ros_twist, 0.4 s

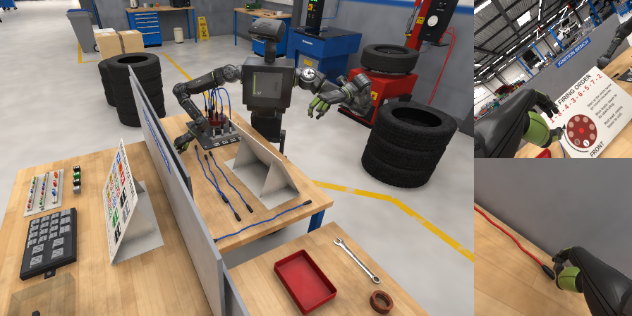R 420 -432 865, 16 -18 -97, 59 -77 24, 3, tips 25 79 96, 21 97 125, 4 97 125, -10 40 66, -22 39 59. L 443 242 1192, 16 -40 -90, -41 81 -43, 26, tips 15 -26 125, 24 -67 125, 6 -67 125, -10 -40 66, -22 -39 59. Base. Camera 1512 95 1708, -79 -15 -59, -18 98 0

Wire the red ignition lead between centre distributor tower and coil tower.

right_twist: {linear: {x: 0.016, y: -0.009, z: 0.023}, angular: {x: 0.17, y: 0.20, z: 0.00}}
right_gripper: {position: 0.042}
right_thumb: {thumb_x: -0.025, thumb_y: -0.133, thumb_z: 0.073}
right_index: {index_x: 0.007, index_y: -0.037, index_z: 0.000}
right_middle: {middle_x: 0.007, middle_y: -0.038, middle_z: -0.001}
right_ring: {ring_x: 0.000, ring_y: 0.000, ring_z: 0.000}
right_little: {little_x: 0.000, little_y: 0.000, little_z: 0.000}
left_twist: {linear: {x: 0.000, y: 0.000, z: 0.000}, angular: {x: 0.00, y: 0.00, z: 0.00}}
left_gripper: {position: 0.026}
left_thumb: {thumb_x: 0.000, thumb_y: 0.000, thumb_z: 0.000}
left_index: {index_x: 0.000, index_y: 0.000, index_z: 0.000}
left_middle: {middle_x: 0.000, middle_y: 0.000, middle_z: 0.000}
left_ring: {ring_x: 0.000, ring_y: 0.000, ring_z: 0.000}
left_little: {little_x: 0.000, little_y: 0.000, little_z: 0.000}
cmd_vel: {linear: {x: 0.000, y: 0.000}, angular: {z: 0.000}}
